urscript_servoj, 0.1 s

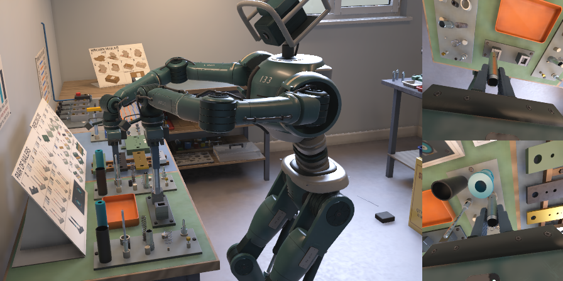R joints 95 31 -112 64 -78 74 -150, 584 -247 886, 0 -1 -100, 1 -100 1, 21. L joints 97 24 -94 92 97 -89 68, 469 70 979, 0 1 -100, 1 -100 -1, 21. Torso joints 382. Base. Camera 581 1391 1498, -20 -92 -33, -98 22 -3
servoj([1.6503, 0.5491, -1.9547, 1.1222, -1.3628, 1.2993, -2.6214]) # right
rq_move(207) # right
servoj([1.6987, 0.4272, -1.6465, 1.6143, 1.6879, -1.5499, 1.1897]) # left
rq_move(207) # left
set_torso([0.382])
set_base([0.000, 0.000, 0.0000])

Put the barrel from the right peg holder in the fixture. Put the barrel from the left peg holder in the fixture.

servoj([1.6515, 0.5490, -1.9549, 1.1230, -1.3633, 1.3004, -2.6204]) # right
rq_move(254) # right
servoj([1.6516, 0.4102, -1.6656, 1.6489, 1.6457, -1.5076, 1.2408]) # left
rq_move(255) # left
